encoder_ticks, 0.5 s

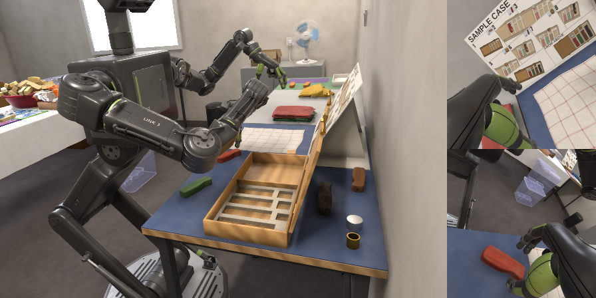R joints 62 -6 -69 85 97 -90 -62, 279 158 68, -8 5 -100, -84 53 9, 50, tips 15 15 124, 23 80 125, 6 79 125, -10 40 66, -22 39 60. L joints -13 67 50 120 76 -95 12, 351 464 198, 0 0 -100, -100 0 0, 96, tips 15 12 123, 23 -106 124, 6 -106 125, -10 -40 67, -21 -39 60. Torso joints 335. Base. Camera 634 -781 446, -35 86 -37, 93 35 -9
2752,1985,1267,3010,3147,1024,1342,50,15,15,124,23,80,125,6,79,125,-10,40,66,-22,39,60,1900,2810,2616,3416,2915,963,2183,96,15,12,123,23,-106,124,6,-106,125,-10,-40,67,-21,-39,60,335,0,0,2048

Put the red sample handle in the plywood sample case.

2763,1999,1225,3033,3166,1067,1350,50,15,14,124,23,80,125,6,79,125,-10,40,66,-21,39,60,1902,2813,2617,3416,2917,962,2184,96,15,12,123,23,-106,124,6,-106,125,-10,-40,66,-21,-39,60,333,0,0,2048
